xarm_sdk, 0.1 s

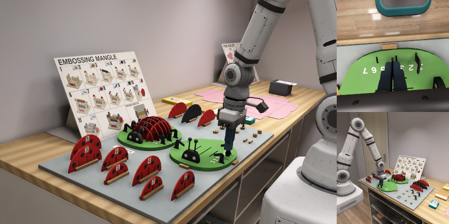R 369 -99 65, -1 0 -100, -3 100 0, 2. Base. Camera -6 884 459, 50 -82 -28, -83 -54 10
arm.set_servo_cartesian([369.4, -99.4, 65.1, 179.9, -0.5, -178.4])
arm.set_gripper_position(17)
base.move(0.0, 0.0, 0.0)

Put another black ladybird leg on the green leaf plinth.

arm.set_servo_cartesian([368.5, -97.4, 63.9, 179.9, -0.5, -179.4])
arm.set_gripper_position(1)
base.move(-0.2, 0.0, 0.0)
